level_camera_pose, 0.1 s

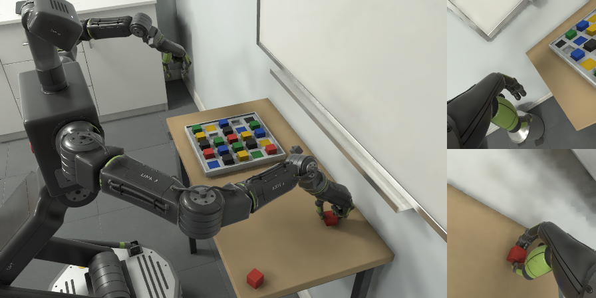R 267 879 838, 0 100 0, 99 0 15, 29, tips 15 24 124, 24 68 126, 7 69 125, -10 40 66, -22 39 59. L -197 757 1457, 0 100 0, -95 0 -31, 37, tips 15 -21 124, 23 -73 125, 6 -73 125, -10 -41 66, -21 -39 59. Base. Camera 1669, -2 61 79, 100 3 0
R567720459500600500599500515029t500500500i500500500m500500500r500500500l500500500 L451689614500600500405500469037t500500500i500500500m500500500r500500500l500500500 B500500500

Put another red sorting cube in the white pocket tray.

R567720459500600500599500515011t501518495i499489497m499490497r500500497l501500497
